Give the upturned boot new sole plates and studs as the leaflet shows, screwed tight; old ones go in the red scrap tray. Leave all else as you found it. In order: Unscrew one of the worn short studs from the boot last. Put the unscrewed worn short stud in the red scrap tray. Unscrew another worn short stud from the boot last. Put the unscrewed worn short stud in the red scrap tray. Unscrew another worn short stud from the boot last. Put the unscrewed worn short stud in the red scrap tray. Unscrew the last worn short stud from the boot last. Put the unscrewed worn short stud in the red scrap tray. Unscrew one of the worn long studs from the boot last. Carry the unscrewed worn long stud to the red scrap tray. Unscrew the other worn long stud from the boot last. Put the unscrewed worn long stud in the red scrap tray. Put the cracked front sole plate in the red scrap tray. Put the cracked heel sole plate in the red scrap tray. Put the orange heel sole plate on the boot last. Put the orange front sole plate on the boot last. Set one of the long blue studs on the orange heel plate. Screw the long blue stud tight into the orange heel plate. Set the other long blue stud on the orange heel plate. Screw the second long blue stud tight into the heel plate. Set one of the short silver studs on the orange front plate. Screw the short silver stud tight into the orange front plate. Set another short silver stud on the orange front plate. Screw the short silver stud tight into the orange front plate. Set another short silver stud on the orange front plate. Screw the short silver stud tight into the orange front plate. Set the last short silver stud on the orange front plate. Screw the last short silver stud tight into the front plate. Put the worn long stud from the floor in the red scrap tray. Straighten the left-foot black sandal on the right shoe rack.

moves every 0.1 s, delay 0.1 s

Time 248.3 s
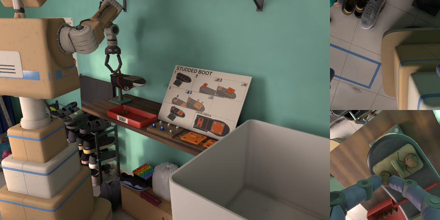C520 R427581634500600500598500520006t500489645i500511646e438495580 L318636607500600500596500473126t500575646i500426647e272595563

Rt500511495i500483493
Rt500504499i500494498
Rt500499500i500501500
R500499498500504501500t500497500i500503500
R500499498500511500500t500497500
R501499499500531500500
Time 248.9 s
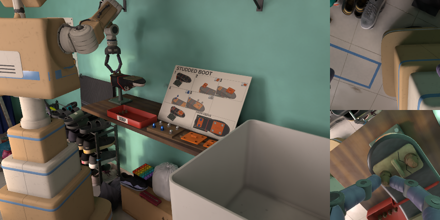C520 R427581634500600500598500520009t500487646i500513646e438495580 L318636607500600500596500473126t500575646i500426647e272595563

R500499499500549500500i500501500
R500499499500558500500
R500499498500560500500
R500499498500559500500t500499500i500501500e500505502
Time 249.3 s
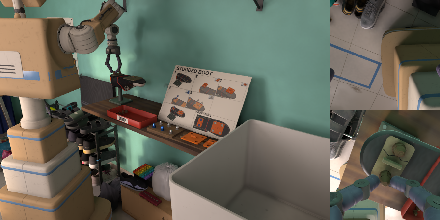C520 R427581634500600499591500458013t500485646i500515646e439498581 L318636607500600500596500473126t500575646i500426647e272595563

R500499498500560500500
R500498498500559499500t500499500i500501500e498502501
R501499498500561499500t500499500i500501500e498500500
R500499498500560500500e498500500
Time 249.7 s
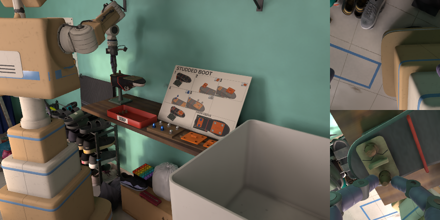C520 R427581634500600500526500404015t500484646i500515646e440500581 L318636607500600500596500473126t500575646i500426647e272595563

R500499498500560500500e498501501
R500499498500560500500e498501501
R500499499500560500500e498502501
R500499498500559500500e498502501
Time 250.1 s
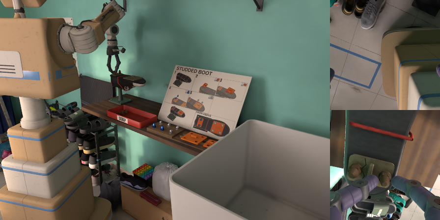C520 R427581634500600500442500419016t500483646i500516646e440499581 L318636607500600500596500473126t500575646i500426647e272595563

R500499498500560500500e498501501
R500499498500559500500e498501501
R500499498500560500500e498502501
R500499498500560500500e497501501
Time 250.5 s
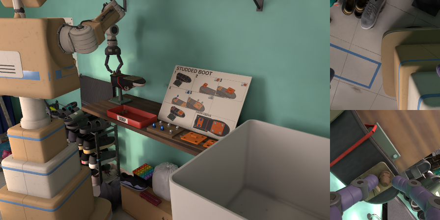C520 R427581634500600500402500482016t500483646i500516646e440499581 L318636607500600500596500473126t500575646i500426647e272595563

R500499499500556500500
R500499499500535500500e498502501
hold
hold
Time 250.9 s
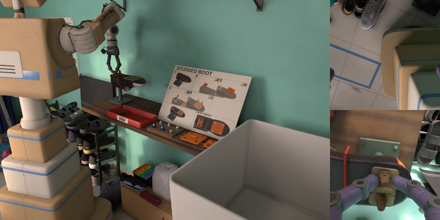C520 R427581634500600500421500561016t500483646i500516646e439500581 L318636607500600500596500473126t500575646i500426647e272595563

R500499498500500500500
hold
Rt500504500i500496500
hold
Rt500504500i500496500
R500498498500499500500i500498500
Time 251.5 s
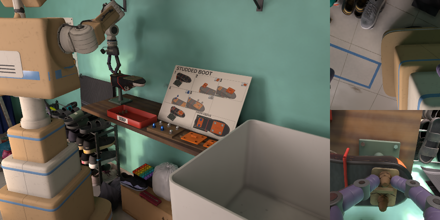C520 R427581634500600500422500563013t500485646i500515646e439499581 L318636607500600500596500473126t500575646i500426647e272595563

Rt500505498i500492497
R500499498501497500500t500511495i500483492
R500499498501492500500t500515493i500476488
R500499498500474500500i500478489
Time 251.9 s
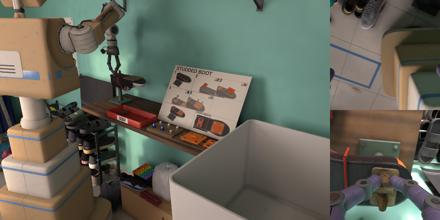C520 R427581634500600500422501562009t500487646i500513646e440499581 L318636607500600500596500473126t500575646i500426647e272595563

R500499499500456500500t500515493i500478489
R500498499500446500500
R500498498500446500500
R500499498500445500500e497499500
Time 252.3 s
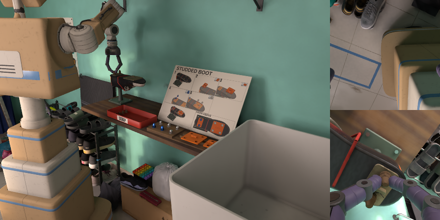C520 R427581634500600500402500521006t500488645i500511646e439497580 L318636607500600500596500473126t500575646i500426647e272595563

R500499499500444500500e499503501
R500499499500445500500e499504502
R500499498500445500500
R500499498500445500500e499503501
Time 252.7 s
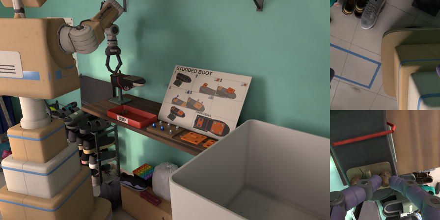C520 R427581634500600500424500435006t500488645i500511646e439496580 L318636607500600500596500473126t500575646i500426647e272595563

R500499498500444500500
R500499498500445500500e498503502
R499499498500444500500e498503502
R499499498500446500500e498503502
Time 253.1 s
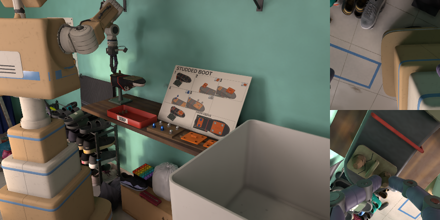C520 R427581634500600500495500400006t500488645i500511646e439496580 L318636607500600500596500473126t500575646i500426647e272596563

R500499498500448500500
R500499498500468500500
R500499498500487500500
hold
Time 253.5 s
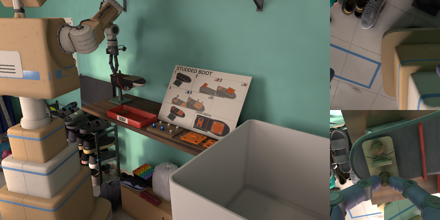C520 R427581634500600500556500417006t500488645i500511646e438495580 L318636607500600500596500473126t500575646i500426647e272595563

hold
Rt500511495i500484493
R500499498500500500500t500504499i500494498
R500499498500499500500t500499500i500501500
Rt500497500i500503500
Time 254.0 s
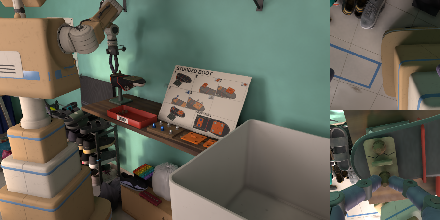C520 R427581634500600500560500420007t500488646i500511646e438495580 L318636607500600500596500473126t500575646i500426647e272595563

R500501498500499500500i500503500
R500503498
R500503498t500499500
hold
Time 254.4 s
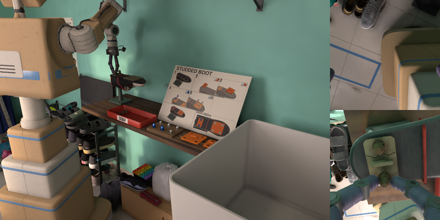C520 R427582634500600499561500421013t500485646i500515646e438496580 L318636607500600500596500473126t500575646i500426647e272595563

R500500499
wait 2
Rt500499500i500501500
Rt500504500i500496500
hold
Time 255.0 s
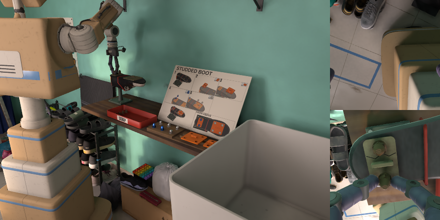C520 R427583634500600499561500421015t500484646i500515646e438496580 L318636607500600500596500473126t500575646i500426647e272595563

Rt500504500
Rt500503499i500495498
Rt500510495i500485493
Rt500517492i500475487
R500499498500497500500t500518491i500473486e501505501
R500498498500482500500t500518491e501507502
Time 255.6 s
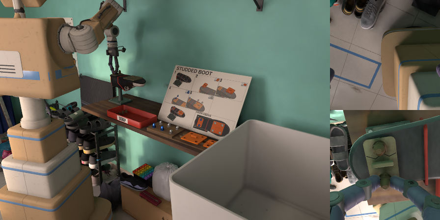C520 R427583634500600499561500421008t500487645i500512646e438496580 L318636607500600500596500473126t500575646i500426647e272595563

R500498498500466500500
R500498498500458500500e498502501
R500498498500459500500
R500498499500474500500
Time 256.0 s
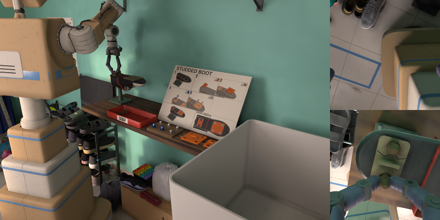C520 R427582634500600500591500458008t500487645i500512646e439497580 L318636607500600500596500473126t500575646i500426647e272596563

R500497499500489500500
R500496498
R500495498
hold
